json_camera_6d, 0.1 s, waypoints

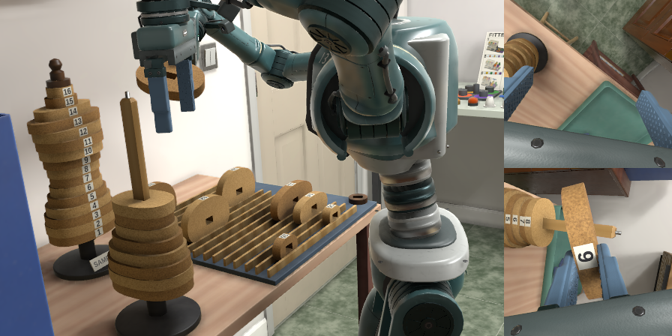R -151 -202 1250, -14 71 -69, 3 -70 -72, 21. L -104 -76 865, 8 95 31, -16 32 -94, 110. Base. Camera 654, -8 -95 -31
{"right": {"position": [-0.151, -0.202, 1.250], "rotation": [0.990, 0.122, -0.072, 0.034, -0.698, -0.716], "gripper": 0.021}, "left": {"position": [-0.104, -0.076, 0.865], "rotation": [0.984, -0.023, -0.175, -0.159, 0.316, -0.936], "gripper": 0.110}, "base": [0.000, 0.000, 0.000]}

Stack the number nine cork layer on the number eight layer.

{"right": {"position": [-0.171, -0.210, 1.202], "rotation": [0.978, 0.114, -0.174, -0.014, -0.797, -0.603], "gripper": 0.000}, "left": {"position": [-0.104, -0.076, 0.865], "rotation": [0.984, -0.023, -0.175, -0.159, 0.316, -0.935], "gripper": 0.110}, "base": [0.000, 0.000, 0.000]}
